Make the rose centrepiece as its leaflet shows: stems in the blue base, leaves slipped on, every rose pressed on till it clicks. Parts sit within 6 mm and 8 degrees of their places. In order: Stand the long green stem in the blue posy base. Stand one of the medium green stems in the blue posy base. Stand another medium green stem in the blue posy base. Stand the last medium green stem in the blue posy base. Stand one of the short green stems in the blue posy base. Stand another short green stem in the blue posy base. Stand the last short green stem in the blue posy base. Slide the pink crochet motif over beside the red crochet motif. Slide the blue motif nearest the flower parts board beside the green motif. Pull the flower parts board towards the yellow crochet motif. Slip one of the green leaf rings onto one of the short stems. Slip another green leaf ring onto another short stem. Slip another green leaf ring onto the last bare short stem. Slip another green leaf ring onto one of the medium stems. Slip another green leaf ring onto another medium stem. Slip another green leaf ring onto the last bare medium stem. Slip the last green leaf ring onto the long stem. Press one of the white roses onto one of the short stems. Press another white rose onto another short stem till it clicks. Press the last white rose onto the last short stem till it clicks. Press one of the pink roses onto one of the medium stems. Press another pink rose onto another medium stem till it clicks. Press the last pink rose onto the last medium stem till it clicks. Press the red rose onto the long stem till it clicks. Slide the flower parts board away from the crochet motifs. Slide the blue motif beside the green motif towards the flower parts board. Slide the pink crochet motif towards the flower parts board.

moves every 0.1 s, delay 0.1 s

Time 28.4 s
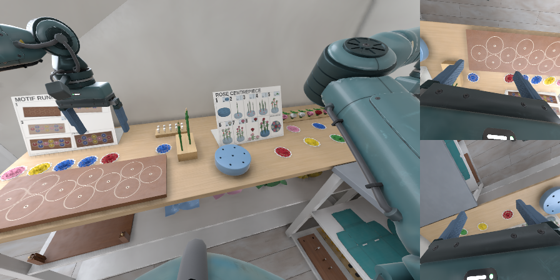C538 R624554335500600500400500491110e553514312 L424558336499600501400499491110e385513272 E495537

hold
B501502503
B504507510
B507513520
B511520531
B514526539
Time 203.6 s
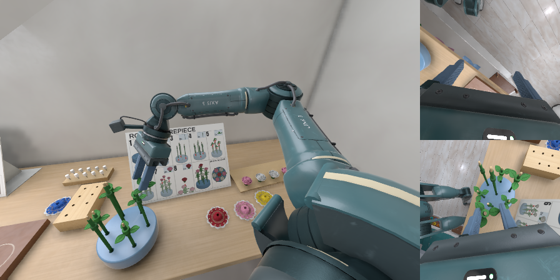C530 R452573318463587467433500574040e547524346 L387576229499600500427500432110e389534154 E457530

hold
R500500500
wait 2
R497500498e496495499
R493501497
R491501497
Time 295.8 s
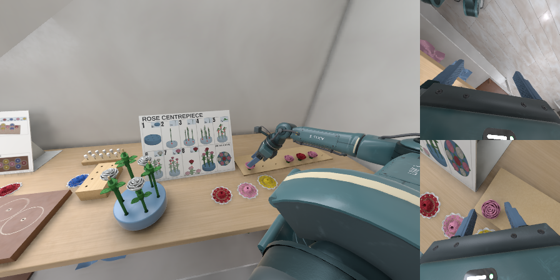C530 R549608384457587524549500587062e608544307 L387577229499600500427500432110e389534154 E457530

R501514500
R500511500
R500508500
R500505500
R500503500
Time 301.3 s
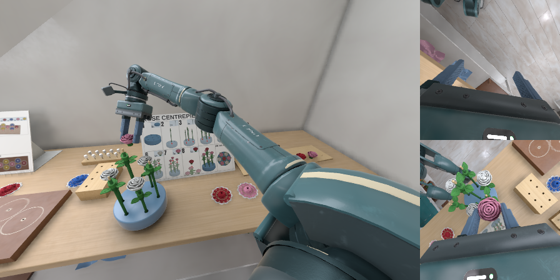C530 R432561353483587453406500535045e502530338 L387577229499600500427500432110e389534154 E457530

R497500491
R497501485
R497502483
R497502485
R497502488
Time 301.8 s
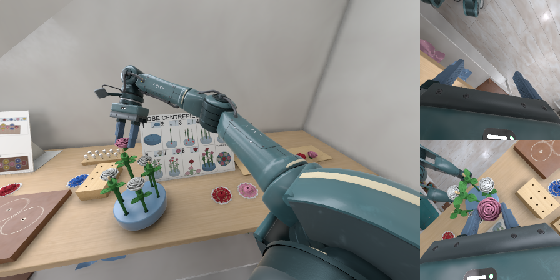C530 R430562346483587454406500535045e505531340 L387577229499600500427500432110e389534154 E457530

R499502492
R500503496
R499503499
R499504500
R500505500
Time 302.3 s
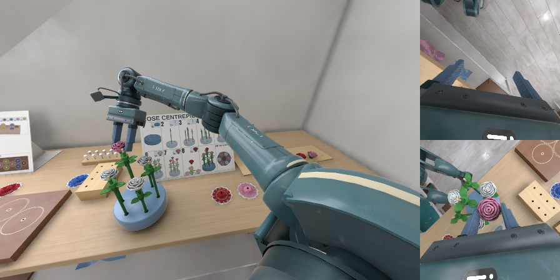C530 R429563344483587453406500535045e506532341 L387577229499600500427500432110e389534154 E457530

R501505500
R500504500
R500503500
hold
hold
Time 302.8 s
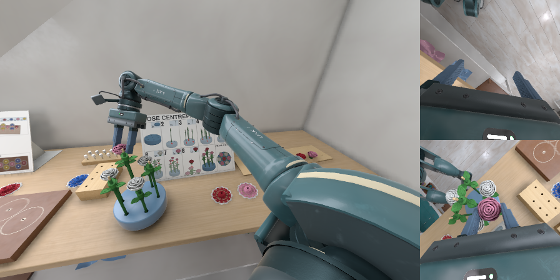C530 R430565344483587453406500535045e507533341 L387577229499600500427500432110e389534154 E457530

R500500500
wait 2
R500503500
R500506500
R500509500
R500511500
R500515501
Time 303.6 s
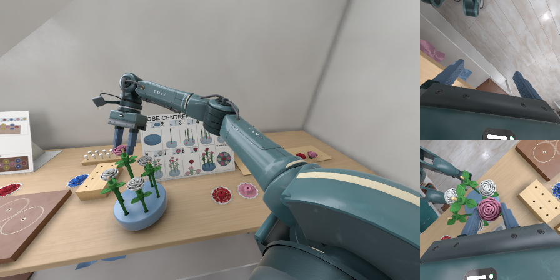C530 R429567344482586453406499535045e507534342 L387577229499600500427500432110e389534154 E457530

R500518502
R500519502
R500520501e500504502
hold
R500520502
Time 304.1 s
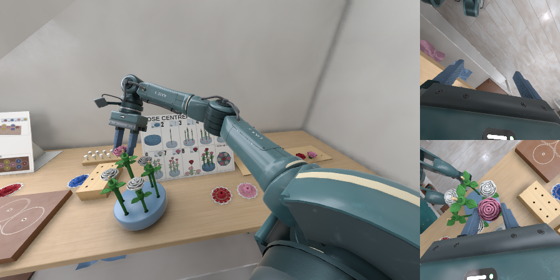C530 R429567344481586452406499535045e507534342 L387577229499600500427500432110e389534155 E457530

hold
hold
R500513502
R500507502
R499503501
R500501501501500498510
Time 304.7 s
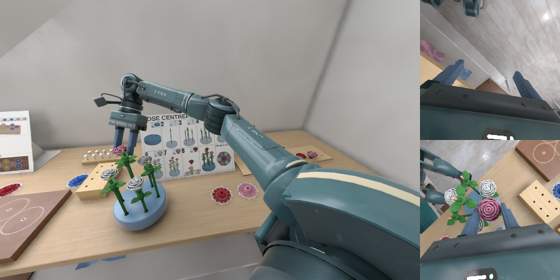C530 R429566344482586453406500535045e507533341 L387577229499600500427500432110e389534154 E457530

R500500501501500499504
hold
hold
R500499500500500500509
R502493503
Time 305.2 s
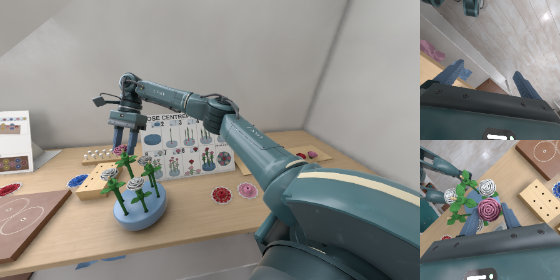C530 R430567344483587453406500535050e507533341 L387576229499600500427500432110e389534154 E457530

R505487507
R513484513500504500500
R524485517500510500500
R540493520500517500500
R551504520500521500500
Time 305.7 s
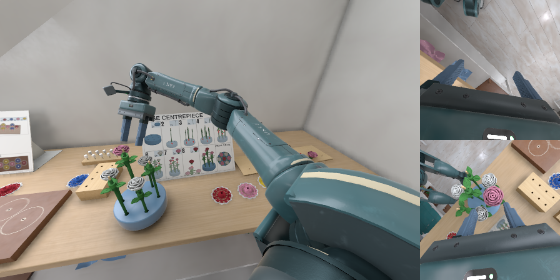C530 R440560351476587456412500548058e519531345 L387577229499600500427500432110e389534154 E457530

R556511518500523500503
R557513517500522500500e574508503
R557514516499520500500
R557514516499517499500
R557516516499515499500
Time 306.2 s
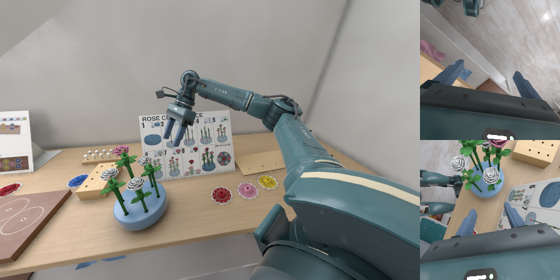C530 R471567361462587469437500578061e557537346 L387577229499600500427500432110e389534154 E457530

R556516515500513500500
R557516515500512500500
R557516515500511499500
R557516516500512499500
R557515516500513500500
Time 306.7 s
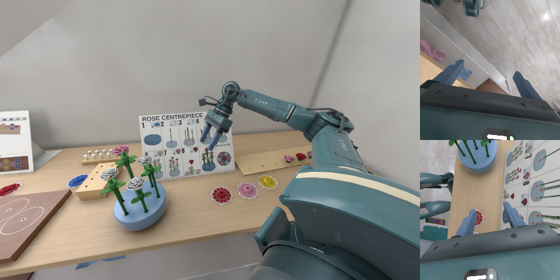C530 R502575369455587479458500591061e584542335 L387577229499600500427500432110e389534154 E457530

R557515516500515500500
R557516516500516500500
R557516516500516500500
R558516516499516499500e523504474
R557516516500515499500e518506476 Le499502500
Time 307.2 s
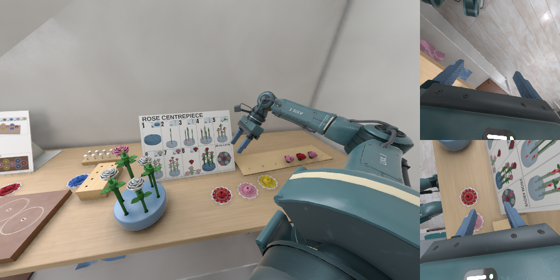C530 R530582377451587491483500598061e598544322 L387577229499600500427500432110e389534154 E457530

R557517516500515500500
R557516517500515500500
R558518516500515499500
R556516516500515499500
R557516516500515500500
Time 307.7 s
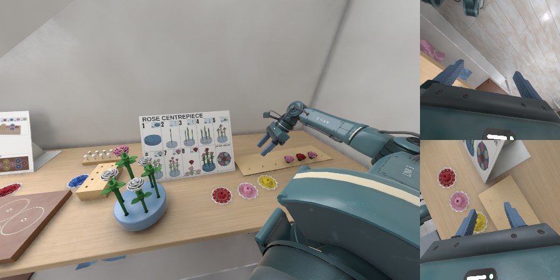C530 R564593387451587506514501599061e606546310 L387577229499600500427500432110e389535154 E457530

R557516517500515500500e502503495
R557516517500515500500e500505500 Le501497499
R553516515500514499500
R547516514500513499500
R538514511500511499500
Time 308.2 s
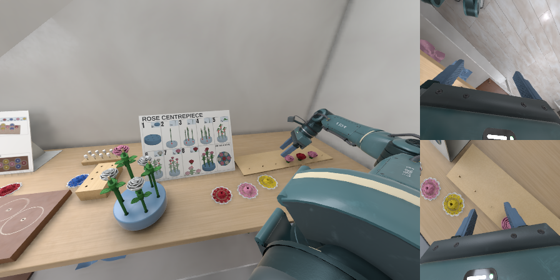C530 R591600394454587518537501593061e606547310 L387576229499600500427500432110e389533154 E457530

R528511508501508499500
R519508506501505499500
R513506504500504500500
R507504503
R504502501500501500500
